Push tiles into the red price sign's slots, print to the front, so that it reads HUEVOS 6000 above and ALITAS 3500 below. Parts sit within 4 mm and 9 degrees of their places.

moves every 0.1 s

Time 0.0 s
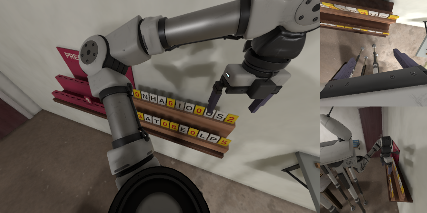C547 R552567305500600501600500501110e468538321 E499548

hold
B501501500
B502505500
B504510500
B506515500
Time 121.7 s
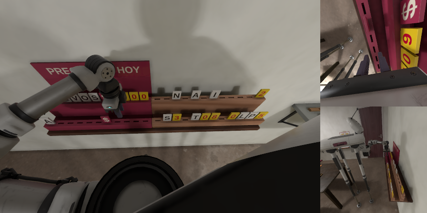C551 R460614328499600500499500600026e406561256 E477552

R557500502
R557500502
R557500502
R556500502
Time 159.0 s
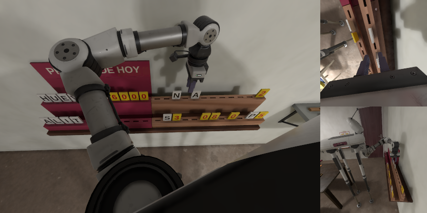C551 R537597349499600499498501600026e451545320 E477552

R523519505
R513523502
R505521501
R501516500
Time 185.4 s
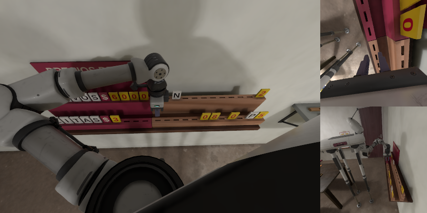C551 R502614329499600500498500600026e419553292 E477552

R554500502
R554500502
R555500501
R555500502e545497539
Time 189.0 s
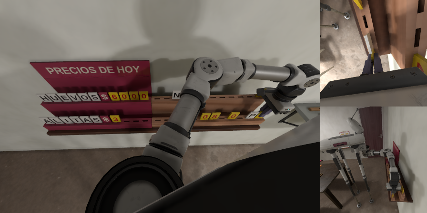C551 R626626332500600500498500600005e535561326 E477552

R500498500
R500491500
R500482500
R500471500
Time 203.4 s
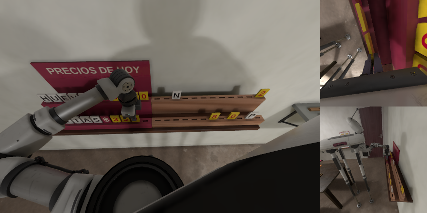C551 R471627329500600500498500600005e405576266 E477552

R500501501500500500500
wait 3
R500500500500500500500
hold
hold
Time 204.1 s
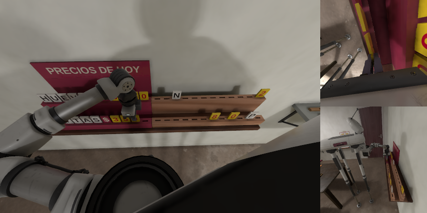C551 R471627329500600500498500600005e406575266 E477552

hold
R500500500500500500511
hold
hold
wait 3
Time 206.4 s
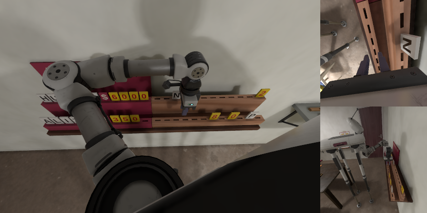C551 R531614330500600500498500600026e442557318 E477552

R555500502
R555500502
R555500502
R555500502
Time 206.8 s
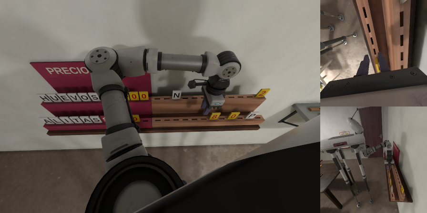C551 R555614330500600500498500600026e465554329 E477552

R555500502
R555500502e554506513
R553502501e552506509
R547507501499500499500
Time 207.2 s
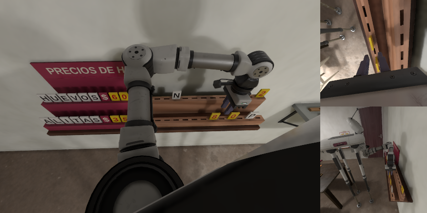C551 R579614331500600500498500600026e488556335 E477552

R538513502
R525520502
R514524501
R506522500
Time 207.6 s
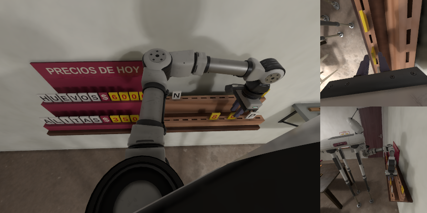C551 R591622331500600499498501600026e500560336 E477552

R501517500
R499509500
hold
hold
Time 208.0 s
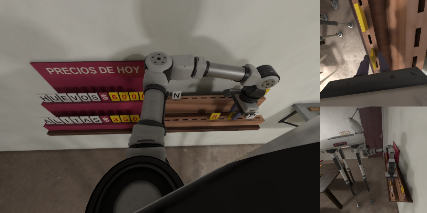C551 R591627331500600500498500600026e500562336 E477552

R500500500500500500474
hold
hold
hold
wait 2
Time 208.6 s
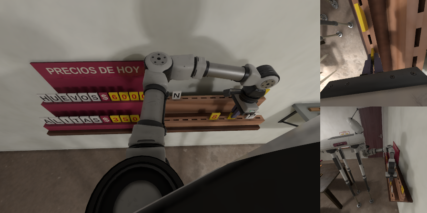C551 R591627331500600500498500600005e500562336 E477552

R500498500
R500491500
R500483500
R500473500
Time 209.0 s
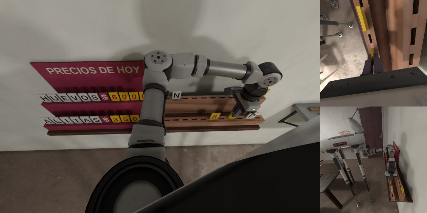C551 R591623331501600500498500600005e500560336 E477552

R497465500
R489462500
R478465499
R465474499
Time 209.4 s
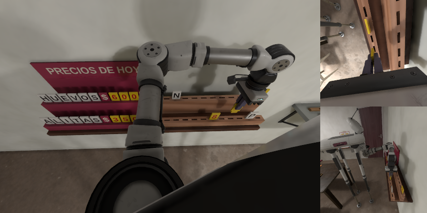C551 R587608331501600500498500600005e495553334 E477552

R455484499
R449493498
R446498498
R446500498500500501500
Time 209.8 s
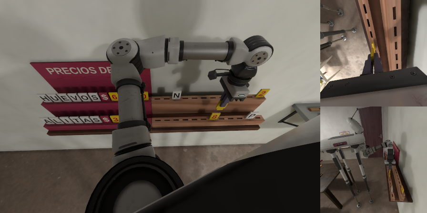C551 R566603331501600500498500600005e474551331 E477552

R446501498
R446501498
R446500498
R446500498e450511474
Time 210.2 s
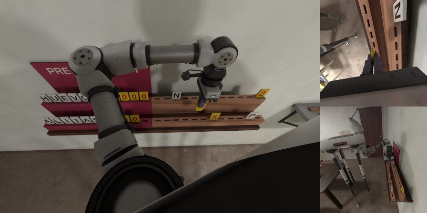C551 R542604330500600500498500600005e452552323 E477552

R446500498
R446500499
R446500499
R446501498
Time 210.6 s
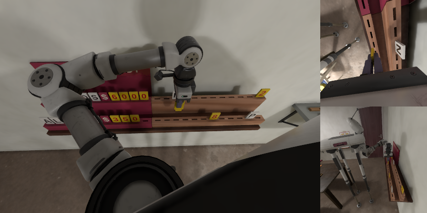C551 R519603330500600500498500600005e431557309 E477552

R446501498
R447504498500500500500e465499449
R448509498e469500448
R452516498e475511455
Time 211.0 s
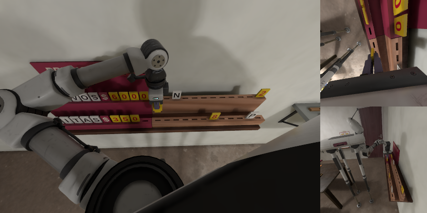C551 R496605329501600500498500600005e415560288 E477552

R459523499
R472529500
R485530500
R494524500
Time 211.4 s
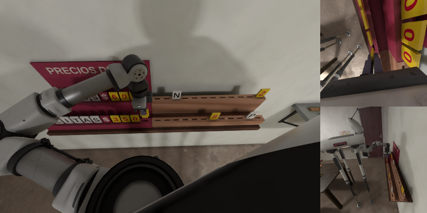C551 R483617329500600499498501600005e409568277 E477552

R499516500
R501508500
hold
R500500500
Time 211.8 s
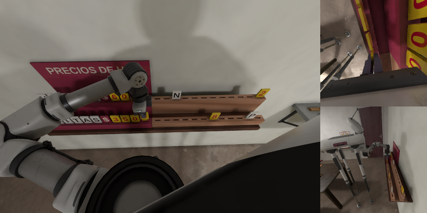C551 R482621329500600500498500600005e409570276 E477552

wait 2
R500501500
R500503499
R500507499
R500509500
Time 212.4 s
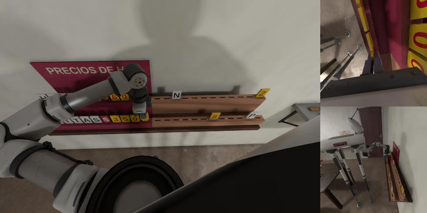C551 R482623329500600500498500600005e409571276 E477552

R500510501
R500510500
R500510500
R500509500
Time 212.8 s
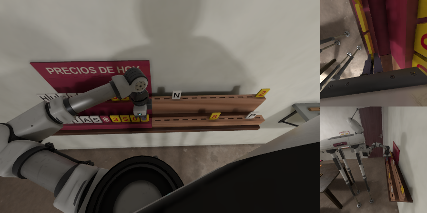C551 R482627329500600500498500600005e408573276 E477552

R500507500
hold
hold
R500501501500500500500
hold
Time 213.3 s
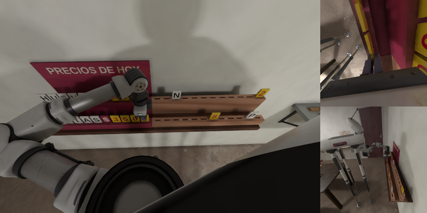C551 R482627329500600500498500600005e408573276 E477552

hold
hold
R500500500500500500500
hold
hold
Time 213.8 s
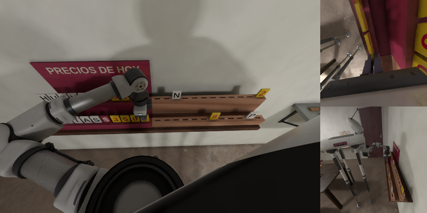C551 R482627329500600500498500600005e409573276 E477552

hold
R500500500500500500511
hold
hold
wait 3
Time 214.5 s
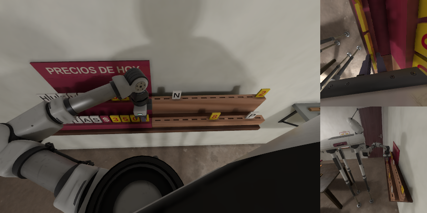C551 R482627329500600500498500600016e409573276 E477552

R500500500500500500510
R500495500
R500487500
R500476499
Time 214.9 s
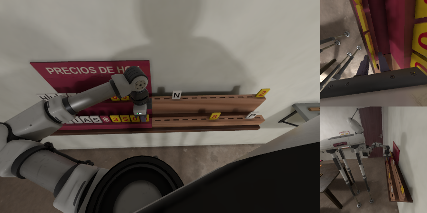C551 R482624329500600500498500600026e409572276 E477552

R501466498
R506461493
R513460486
R520464478
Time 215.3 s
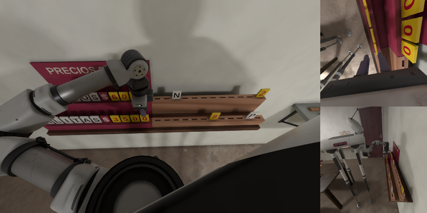C551 R485608326500600500498500600026e410563276 E477552

R524469474
R523476474
R520481477
R515486482
